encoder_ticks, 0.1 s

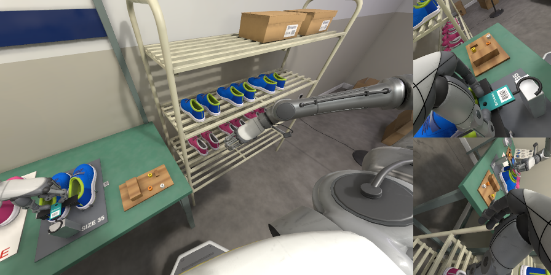R joints 64 102 -82 137 116 -26 -79, 464 -316 157, 44 8 -90, -16 99 1, 70, tips 12 8 134, 25 94 136, 6 94 136, -11 94 131. L joints 44 88 -57 106 130 -59 -64, 490 402 105, -13 -7 -99, -19 98 -4, 12, tips 16 -30 122, 18 -69 124, 7 -47 75, -11 -45 66. Torso joints 723. Base. Camera 129 -30 624, 65 -26 -72, -38 -93 0
2779,3206,1115,3612,3364,1753,1147,70,12,8,134,25,94,136,6,94,136,-11,94,131,2554,3054,1395,3260,3523,1382,1318,12,16,-30,122,18,-69,124,7,-47,75,-11,-45,66,723,0,0,2048

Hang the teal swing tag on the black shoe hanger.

2779,3206,1115,3612,3364,1753,1147,70,12,8,134,25,94,136,6,94,136,-11,94,131,2549,3049,1394,3256,3521,1385,1314,0,15,-33,122,18,-67,123,7,-47,75,-11,-45,66,724,0,0,2048
